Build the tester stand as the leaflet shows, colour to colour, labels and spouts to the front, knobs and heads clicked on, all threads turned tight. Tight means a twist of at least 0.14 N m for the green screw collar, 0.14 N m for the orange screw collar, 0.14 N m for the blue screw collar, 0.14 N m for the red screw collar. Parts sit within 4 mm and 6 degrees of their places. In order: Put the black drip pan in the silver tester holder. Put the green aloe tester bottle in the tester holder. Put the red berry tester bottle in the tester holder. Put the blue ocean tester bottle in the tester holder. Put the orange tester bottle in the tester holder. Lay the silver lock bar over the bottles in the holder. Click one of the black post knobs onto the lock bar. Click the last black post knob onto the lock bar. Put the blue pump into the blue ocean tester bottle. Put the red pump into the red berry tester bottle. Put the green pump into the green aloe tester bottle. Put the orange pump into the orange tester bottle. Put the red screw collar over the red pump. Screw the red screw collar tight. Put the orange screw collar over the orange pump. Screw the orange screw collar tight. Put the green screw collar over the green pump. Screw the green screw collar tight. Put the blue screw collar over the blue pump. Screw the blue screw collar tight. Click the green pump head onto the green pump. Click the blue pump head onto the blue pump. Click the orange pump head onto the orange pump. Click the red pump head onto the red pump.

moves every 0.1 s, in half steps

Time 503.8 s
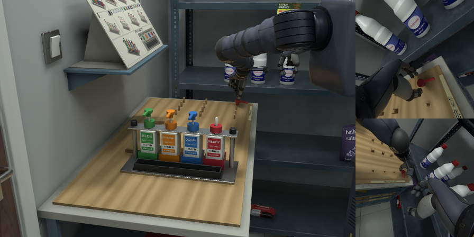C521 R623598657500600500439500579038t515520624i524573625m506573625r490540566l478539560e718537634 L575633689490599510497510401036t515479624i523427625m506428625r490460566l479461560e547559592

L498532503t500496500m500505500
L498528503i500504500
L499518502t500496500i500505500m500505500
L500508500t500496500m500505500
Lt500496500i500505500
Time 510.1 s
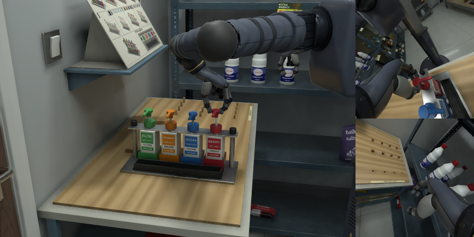C521 R623598657500600500439500579038t515520624i524573625m506573625r490540566l478539560e718536634 L532595533501600498400501503019t514470624i524436625m506436625r490457556l478458551e524531464

L500508500
L500506500
L500510500
L498514499
L497516501
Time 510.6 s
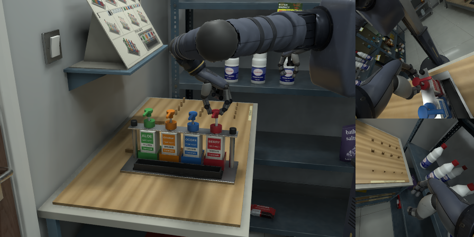C521 R623598657500600500439500579038t515520624i524573625m506573625r490540566l478539560e718536634 L532596533501600498400502503019t514471624i524437624m506437624r490457556l478458551e524531465

L497518501t504471489i498513496m499513495
hold
L497518501
hold
hold
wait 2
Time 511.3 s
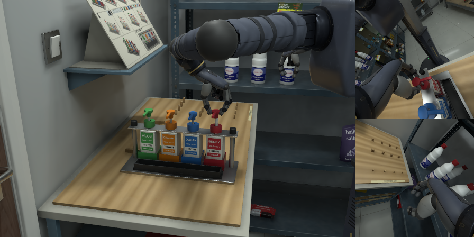C521 R623598657500600500439500579038t515520624i524573625m506573625r490540566l478539560e718537634 L532596533501600498400502503019t514471624i524437624m505438624r490457556l478458551e523531465

L497500501e502508497
L497482501
L498472499
L501468498
L503480499
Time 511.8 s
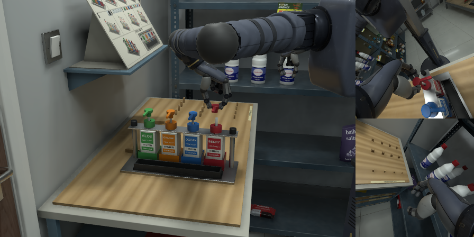C521 R623598657500600500439500579038t515520624i524573625m506573625r490540566l478539560e718536634 L531591533501600498400501503019t515470624i524436625m505437625r490457556l478458551e525532464

hold
hold
hold
L500500500
hold
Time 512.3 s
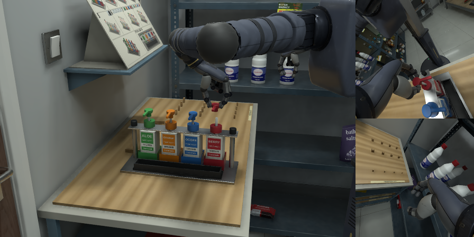C521 R623598657500600500439500579038t515520624i524573625m506573625r490540566l478539560e718536634 L531590533501600498400501503019t515470624i524436625m505437625r490457556l478458551e525532464

hold
Lt503473489i498515495m500514494
hold
L503502499499500502500
L506506499498498503500
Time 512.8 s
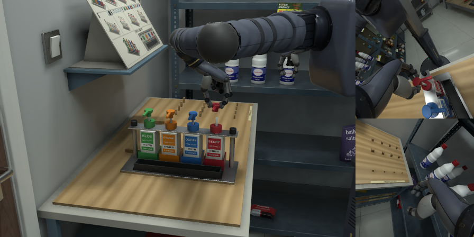C521 R623598657500600500439500579038t515520624i524573625m506573625r490540566l478539560e718536634 L532591533501600497400501503019t515470624i524437625m505437625r490457556l478458551e525532464

L504512498498498503500
L501518498
L500520500
L500518500
L500512500
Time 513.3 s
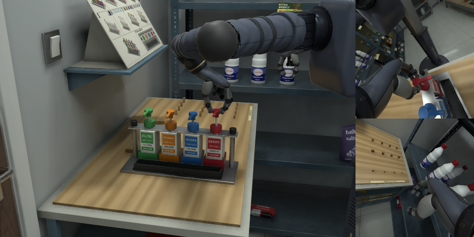C521 R623598657500600500439500579038t515520624i524573625m506573625r490540566l478539560e718536634 L532595532500600496400500502019t515470624i524437625m505437625r490457556l478458551e524531464

L500508500
L500508500
L500510500
L499512502
L497514501
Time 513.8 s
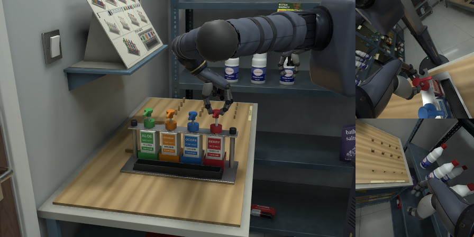C521 R623598657500600500439500579038t515520624i524573625m506573625r490540566l478539560e718536634 L532596533500600497400500502019t515471624i524437625m505438624r490457556l478458551e524531465

L497516501
L497518501t504471489i498512496m500512495
hold
hold
hold
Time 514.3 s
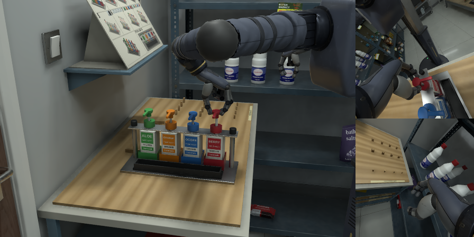C521 R623598657500600500439500579038t515520624i524573625m506573625r490540566l478539560e718536634 L532596532500600497400500502019t515472624i524438624m506439623r490457556l478458551e524531465

hold
hold
L497498501
L497480501
L498470499e506506494
L501468498
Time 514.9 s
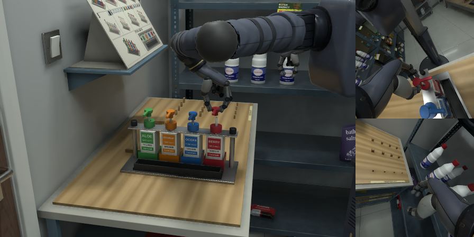C521 R623598657500600500439500579038t515520624i524573625m506573625r490540566l478539560e718537634 L532593533500600497400500502019t515471624i524437625m506438624r490457556l478458551e524532464

L503480499
hold
hold
hold
L500500500
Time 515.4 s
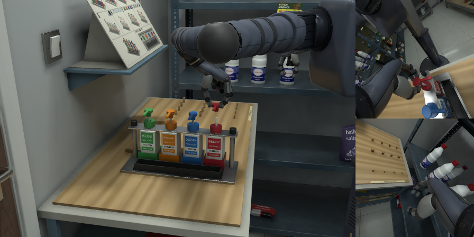C521 R623598657500600500439500579038t515520624i524573625m506573625r490540566l478539560e718537634 L532590533500600497400500502019t515471624i524437625m506438624r490457556l478458551e525532464

hold
hold
hold
L502502501499500502500
L503506499
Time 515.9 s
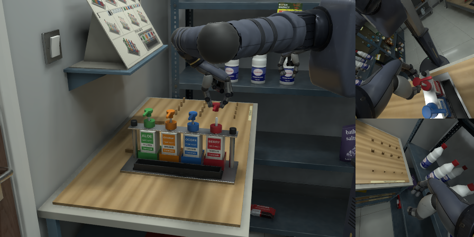C521 R623598657500600500439500579038t515520624i524573625m506573625r490540566l478539560e718537634 L532590533499600496400499502019t515471624i524437625m506438624r490457556l478458551e525532464

L503516499499500502500
L503524499i497513495m500513494
L500522500
L499514502
L500508500
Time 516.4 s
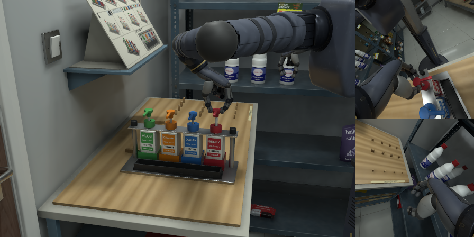C521 R623598657500600500439500579038t515520624i524573625m506573625r490540566l478539560e718537634 L532595533498600496400498502019t515471624i523437625m507438624r490457556l478458551e524531465

hold
hold
hold
L500500500
L500504500
L500506500
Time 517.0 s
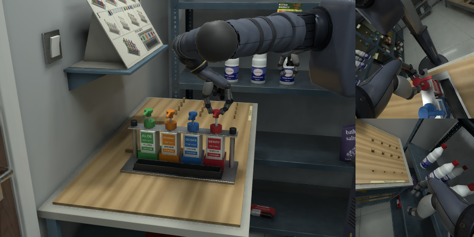C521 R623598657500600500439500579038t515520624i524573625m506573625r490540566l478539560e718537634 L532596532498600496400498502019t515471624i523437625m507438624r490457556l478458551e524531465

L500506500
hold
hold
hold
L500504500
hold
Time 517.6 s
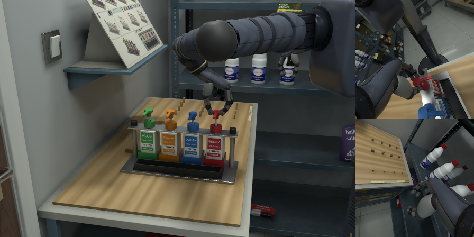C521 R623598657500600500439500579038t515520624i524573625m506573625r490540566l478539560e718537634 L532596533498600496400498502019t516471624i523437625m507438624r490457556l478458551e524531465

L500504500
hold
L498504499t502472490i498513496m499514494
L498506499
L500504500
L500500500
L497502501
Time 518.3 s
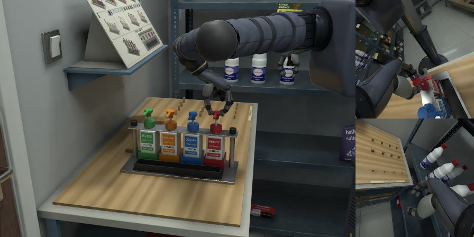C521 R623598657500600500439500579038t515520624i524573625m506573625r490540566l478539560e718537634 L532597532498600496400498502019t515471624i523437625m506438624r490457556l478458551e524531465

hold
L500504500
L500506500
L498506499
hold
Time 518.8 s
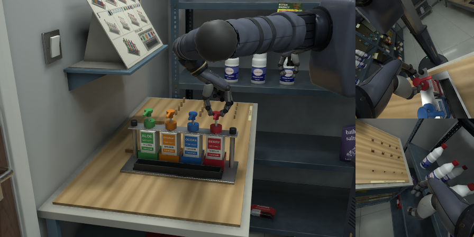C521 R623598657500600500439500579038t515520624i524573625m506573625r490540566l478539560e718537634 L532597532498600496400498502019t515471624i523437625m506438624r490457556l478458551e524531465

L502500501
hold
L500504500
hold
L500504500
L498506499
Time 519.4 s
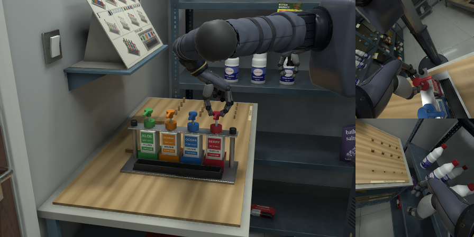C521 R623598657500600500439500579038t515520624i524573625m506573625r490540566l478539560e718537634 L533597533498600496400498502019t515471624i523437625m506438624r490457556l478458551e523531465

L498508499
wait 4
L498504499t501472490i499513496m499515493
L498502499
L499502502
hold
